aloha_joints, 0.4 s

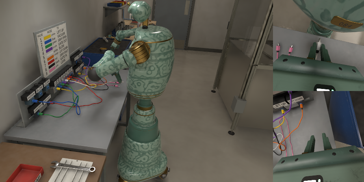R joints 95 98 -105 118 86 -60 43, 404 -485 202, 50 -1 -87, -1 -100 1, 26. L joints 64 7 -88 108 122 -114 -42, 213 -39 129, -41 -1 -91, 0 100 -1, 16. Torso joints 422. Base. Camera -82 1394 827, 10 -88 -47, -99 -14 5
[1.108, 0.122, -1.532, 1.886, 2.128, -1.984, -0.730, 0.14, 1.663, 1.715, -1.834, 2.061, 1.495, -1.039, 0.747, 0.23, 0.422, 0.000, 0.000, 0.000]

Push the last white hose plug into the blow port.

[1.398, 0.391, -1.435, 2.203, 2.176, -1.851, -0.132, 0.00, 1.711, 1.719, -1.871, 2.064, 1.499, -1.054, 0.748, 0.23, 0.421, 0.000, 0.000, 0.000]
